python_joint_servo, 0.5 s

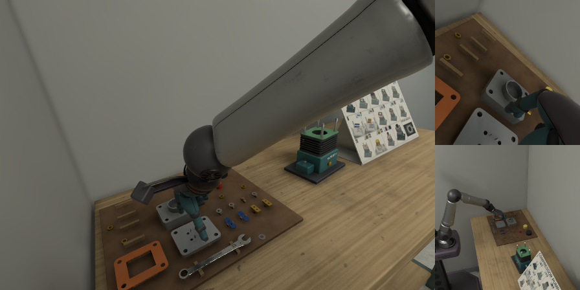R joints -2 22 26 106 -56 30 64, 542 174 80, 0 -5 -100, 100 4 -1, 92, tips 15 -6 125, 23 100 126, 6 102 126, -10 40 66, -21 39 59. Torso joints 594. Base. Camera 177 278 417, 82 -41 -40, -48 -87 -9
arm.servo_j([-0.038, 0.388, 0.460, 1.855, -0.970, 0.523, 1.124])
arm.gripper.move(0.092)
arm.move_thumb(0.015, -0.006, 0.125)
arm.move_index(0.023, 0.100, 0.126)
arm.move_middle(0.006, 0.102, 0.126)
arm.move_ring(-0.010, 0.040, 0.066)
arm.move_little(-0.021, 0.039, 0.059)
torso.move(0.594)
base.move(0.000, 0.000, 0.000)

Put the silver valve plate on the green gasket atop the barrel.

arm.servo_j([-0.142, 0.482, 0.343, 1.863, -1.159, 0.466, 1.315])
arm.gripper.move(0.096)
arm.move_thumb(0.015, -0.010, 0.125)
arm.move_index(0.023, 0.103, 0.126)
arm.move_middle(0.006, 0.104, 0.125)
arm.move_little(-0.021, 0.039, 0.060)
